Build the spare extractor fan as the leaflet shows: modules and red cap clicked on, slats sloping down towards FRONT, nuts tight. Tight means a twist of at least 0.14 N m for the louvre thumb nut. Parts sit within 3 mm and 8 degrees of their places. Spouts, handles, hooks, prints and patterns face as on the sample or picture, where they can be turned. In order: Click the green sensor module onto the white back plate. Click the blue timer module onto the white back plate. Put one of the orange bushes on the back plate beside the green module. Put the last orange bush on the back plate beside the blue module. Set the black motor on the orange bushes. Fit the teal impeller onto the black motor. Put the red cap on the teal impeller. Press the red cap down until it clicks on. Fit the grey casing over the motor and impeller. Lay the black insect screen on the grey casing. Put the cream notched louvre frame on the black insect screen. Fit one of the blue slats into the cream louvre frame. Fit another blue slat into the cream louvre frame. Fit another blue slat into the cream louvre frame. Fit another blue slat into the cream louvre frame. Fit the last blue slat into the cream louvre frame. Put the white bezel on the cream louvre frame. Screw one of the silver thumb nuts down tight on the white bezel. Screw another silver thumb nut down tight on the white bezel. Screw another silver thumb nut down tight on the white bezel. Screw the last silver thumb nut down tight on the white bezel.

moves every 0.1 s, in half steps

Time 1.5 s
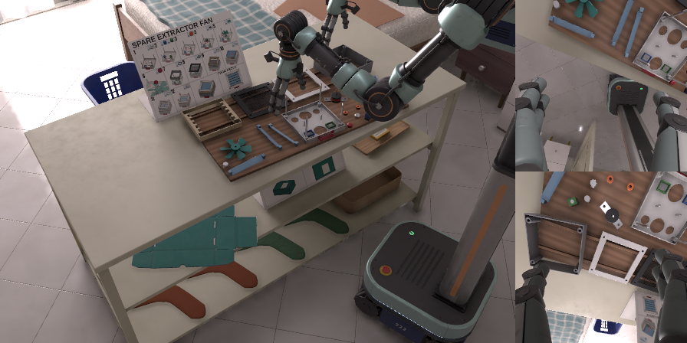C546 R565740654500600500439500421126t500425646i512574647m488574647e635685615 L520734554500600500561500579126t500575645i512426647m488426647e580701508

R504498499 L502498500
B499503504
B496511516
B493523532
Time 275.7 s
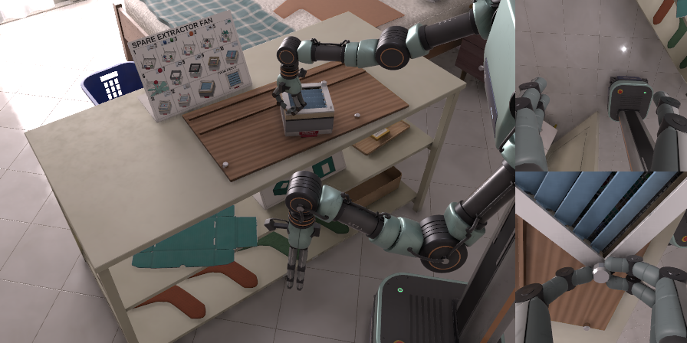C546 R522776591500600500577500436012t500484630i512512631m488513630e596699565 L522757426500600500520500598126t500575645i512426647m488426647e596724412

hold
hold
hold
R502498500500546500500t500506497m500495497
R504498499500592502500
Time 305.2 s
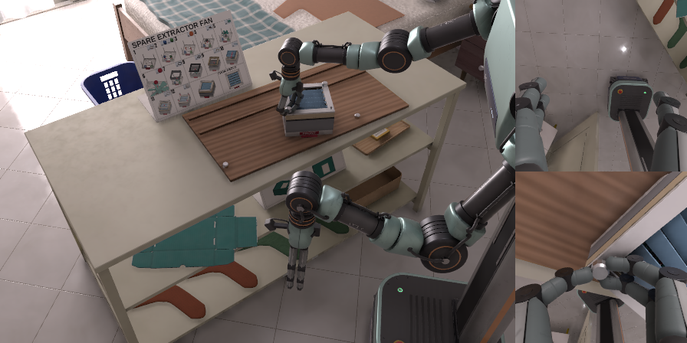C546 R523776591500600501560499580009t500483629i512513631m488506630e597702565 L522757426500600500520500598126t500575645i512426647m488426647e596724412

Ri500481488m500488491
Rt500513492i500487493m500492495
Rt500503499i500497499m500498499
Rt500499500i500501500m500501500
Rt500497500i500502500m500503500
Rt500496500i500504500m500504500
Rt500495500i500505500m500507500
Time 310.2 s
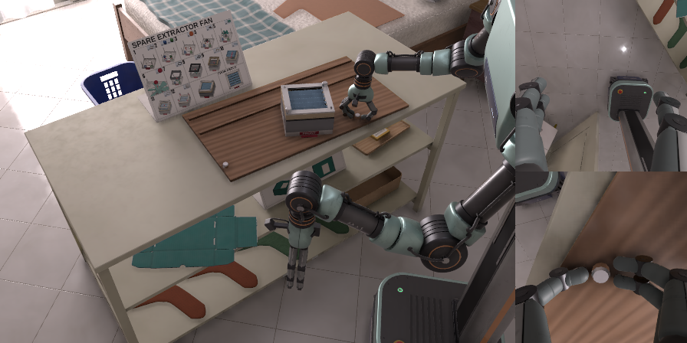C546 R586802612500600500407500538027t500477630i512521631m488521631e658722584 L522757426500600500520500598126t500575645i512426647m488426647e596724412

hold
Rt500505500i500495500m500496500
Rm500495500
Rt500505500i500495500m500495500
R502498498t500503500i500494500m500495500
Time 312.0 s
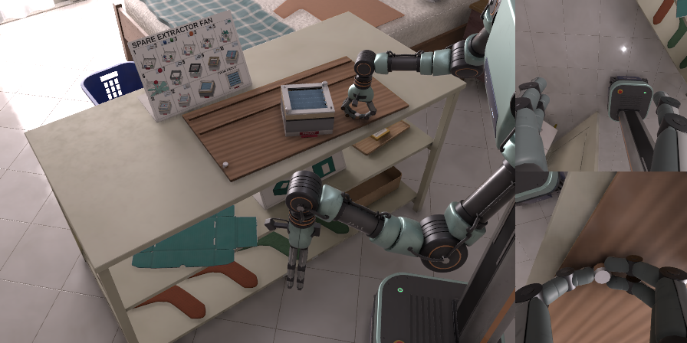C546 R586801612500600500407500538011t500485629i512512631m488513630e658722584 L522757426500600500520500598126t500575645i512426647m488426647e596724412

R502476500500498500500
R500466498500490500500
R500460498500480500500
R497454497500464500500
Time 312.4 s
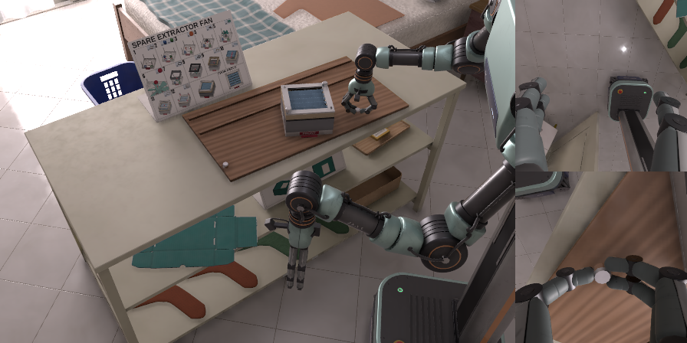C546 R586794612500600500404500528011t500485629i512512631m488513630e660721586 L522757426500600500520500598126t500575645i512426647m488426647e596724412

R494446493500448500500
R488440490500438500500
R480440484500434500500
R473446481500434500500
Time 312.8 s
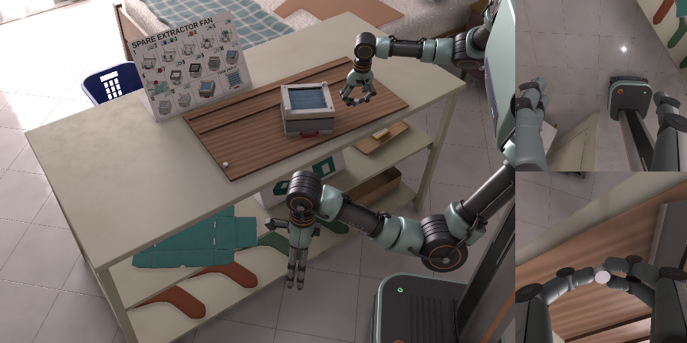C546 R582782609499600500402499482011t500485629i512512631m488513630e660718589 L522757426500600500520500598126t500575645i512426647m488426647e596724412

R468450476500434500500
R461454472500432500500
R457458471500432500500
R456464469500432500500
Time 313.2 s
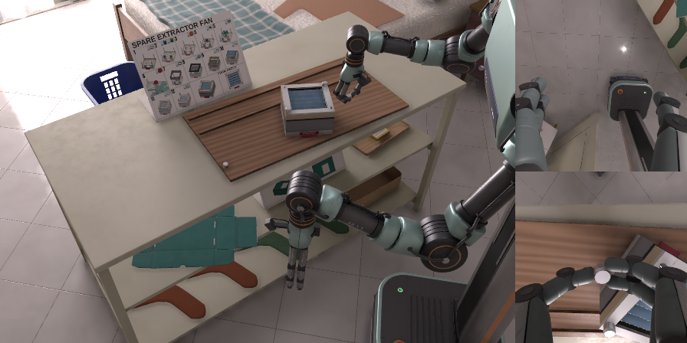C546 R574773603499600500423499437011t500485629i512512631m488513630e653720587 L522757426500600500520500598126t500575645i512426647m488426647e596724412

R453470465500432500500
R451474464500432500500
R453480465500436500500
R459494470500442500500
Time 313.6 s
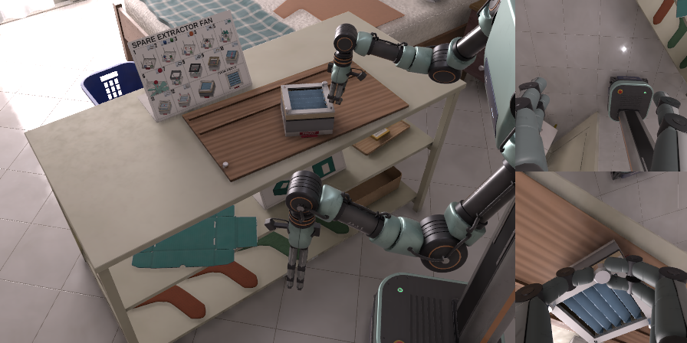C546 R563769596500600500462499408011t500485629i512512631m488513630e641723579 L522757426500600500520500598126t500575645i512426647m488426647e596724412

R468506476502452500500
R480514486502468500500
R492518493500484502500
R499512496
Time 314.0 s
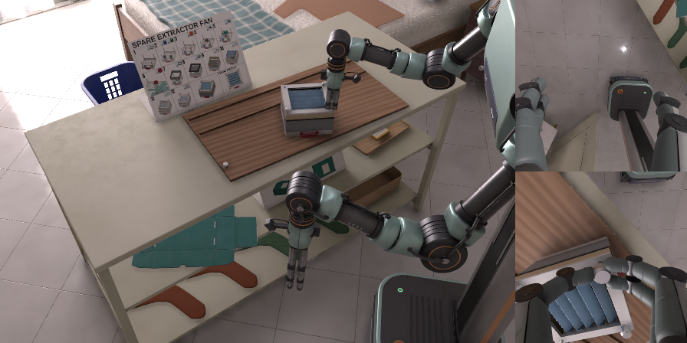C546 R559772593500600500482500402011t500485629i512512631m488513630e636724574 L522757426500600500520500598126t500575645i512426647m488426647e596724412

hold
R502498500500500500500
hold
hold
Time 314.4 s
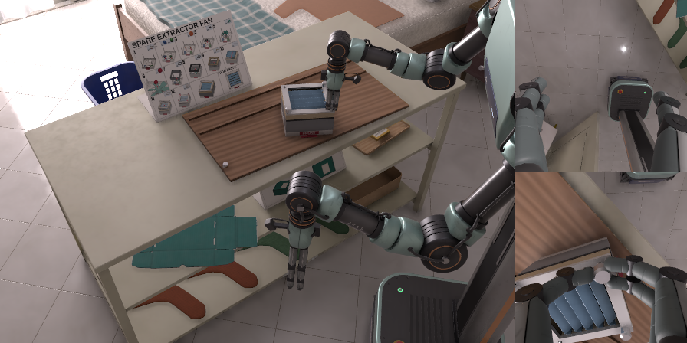C546 R559772593500600500482500402011t500485629i512512631m488513630e636724574 L522757426500600500520500598126t500575645i512426647m488426647e596724412

R502502502
R502508502
R504510501
R502508500
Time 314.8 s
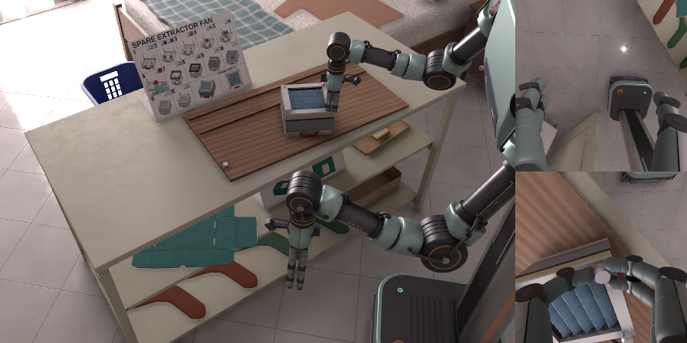C546 R559774594500600500482500402011t500485629i512512631m488513630e636725574 L522757426500600500520500598126t500575645i512426647m488426647e596724412

R502508500
R502508500
hold
hold
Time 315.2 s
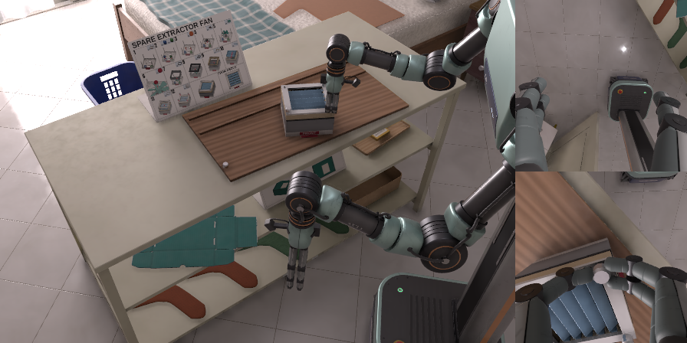C546 R559776594499600500482500402012t500484630i512512630m488513630e636725573 L522757426500600500520500598126t500575645i512426647m488426647e596724412

hold
R504500499500546500500t500505498i500495498m500494498
R504500499500592500500t500506497
R502500500500608500500
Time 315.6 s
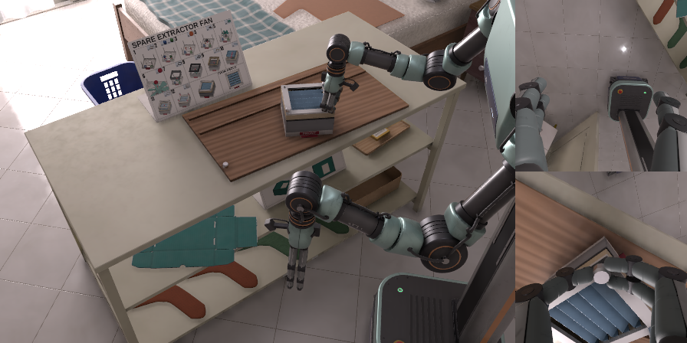C546 R559776594499600500451499413011t500484630i512511630m488513630e636725573 L522757426500600500520500598126t500575645i512426647m488426647e596724412

R502500500500612500500
R504500501500612500500
R504500501500612500500
R504500501498612500500
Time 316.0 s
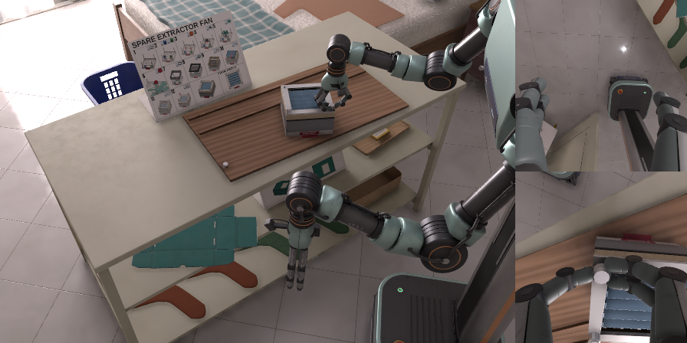C546 R559776593499600500401499487011t500484630i512511631m488513630e636725573 L522757426500600500520500598126t500575645i512426647m488426647e596724412

R502500502498610500500
R502500502500612498500
R504498501500612498500
R504498499498612500500
